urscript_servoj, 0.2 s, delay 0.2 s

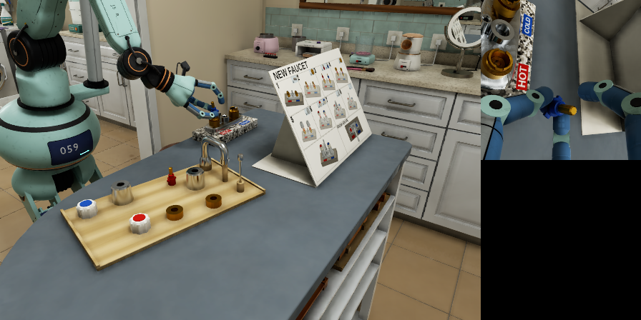R joints -9 23 127 -65 -43 93, 468 238 964, 44 70 -56, 90 -33 28, 26, tips 0 -17 147, 24 14 146, -15 9 147. Torso joints 266. Camera 1140 -494 1292, -55 70 -45, 79 62 0
servoj([-0.1586, 0.4024, 2.2118, -1.1343, -0.7449, 1.6286])
rq_move(209)
set_thumb([0.000, -0.017, 0.147])
set_index([0.024, 0.014, 0.146])
set_middle([-0.015, 0.009, 0.147])
set_torso([0.266])

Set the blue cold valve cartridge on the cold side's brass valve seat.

servoj([-0.2403, 0.4394, 2.0658, -1.5068, -0.7377, 1.8288])
rq_move(236)
set_thumb([0.000, -0.012, 0.144])
set_middle([-0.009, 0.002, 0.144])
